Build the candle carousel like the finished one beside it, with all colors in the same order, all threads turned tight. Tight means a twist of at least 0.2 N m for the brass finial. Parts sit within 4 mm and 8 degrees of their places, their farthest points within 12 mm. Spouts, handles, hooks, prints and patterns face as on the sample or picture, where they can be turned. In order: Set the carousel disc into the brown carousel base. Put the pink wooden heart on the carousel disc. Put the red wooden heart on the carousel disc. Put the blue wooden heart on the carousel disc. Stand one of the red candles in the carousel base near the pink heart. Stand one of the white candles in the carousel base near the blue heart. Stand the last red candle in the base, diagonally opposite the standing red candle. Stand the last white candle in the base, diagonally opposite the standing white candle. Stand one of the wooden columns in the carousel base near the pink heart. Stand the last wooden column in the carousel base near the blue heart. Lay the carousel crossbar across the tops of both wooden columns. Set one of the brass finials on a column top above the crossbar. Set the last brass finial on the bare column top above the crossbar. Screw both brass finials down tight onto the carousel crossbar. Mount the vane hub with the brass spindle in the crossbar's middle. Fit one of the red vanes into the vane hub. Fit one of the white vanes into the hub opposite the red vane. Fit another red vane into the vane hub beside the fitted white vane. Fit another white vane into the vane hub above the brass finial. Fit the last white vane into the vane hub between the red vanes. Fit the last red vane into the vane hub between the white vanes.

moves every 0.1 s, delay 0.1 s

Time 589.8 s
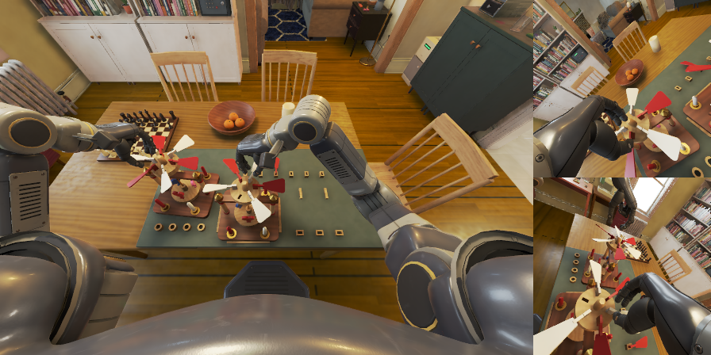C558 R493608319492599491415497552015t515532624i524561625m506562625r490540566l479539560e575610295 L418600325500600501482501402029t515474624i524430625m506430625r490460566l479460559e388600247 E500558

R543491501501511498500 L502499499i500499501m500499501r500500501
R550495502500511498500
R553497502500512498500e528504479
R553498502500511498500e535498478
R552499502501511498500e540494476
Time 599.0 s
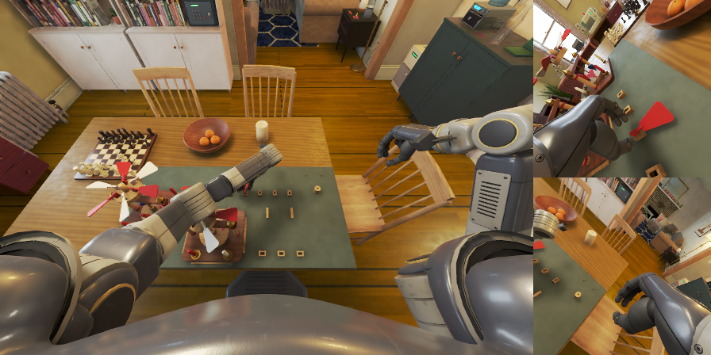C558 R588602325500600500483500598015t515532624i524561625m506562625r490540566l479539560e614607250 L478679343498599484600502499029t515475624i524431626m506430626r490460566l479461560e455613295 E500558

L499499499
hold
L498499500
hold
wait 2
L499503501499499500500t500495501i500506500m500506500
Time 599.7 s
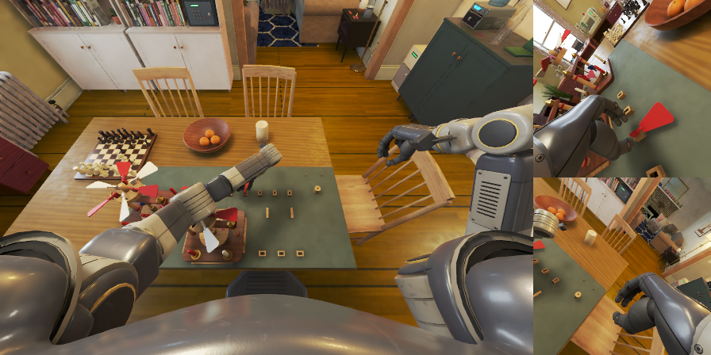C558 R588602325500600500483500598015t515532624i524561625m506562625r490540566l479539560e614607250 L477679344498599484600502499029t515475624i524431626m506430626r490460566l479461560e454613295 E500558

L500507502497498501500t500495501
L500512501t500495500i500507500m500506500
L500515500498499500500t500493499i500507499m500506499
L499513499i500507500m500506500
L499507500t500495500i500506500m500505500
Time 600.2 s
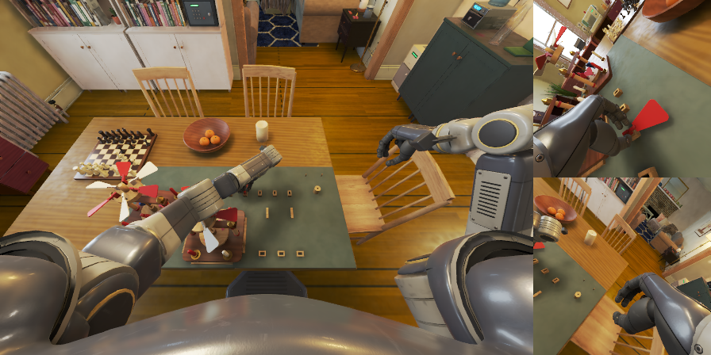C558 R588602325500600500483500598015t515532624i524561625m506562625r490540566l479539560e614606250 L478685344498598479600503501012t515467624i524441625m506439625r490460566l479461560e460611296 E500558

Lt500496500i500505500m500505500
L499500499t500496500i500506500m500505500
Li500502500m500505500
Lt500497499i499503498m500501499
Lt501490497i498506497m500503498r500499498l500499499
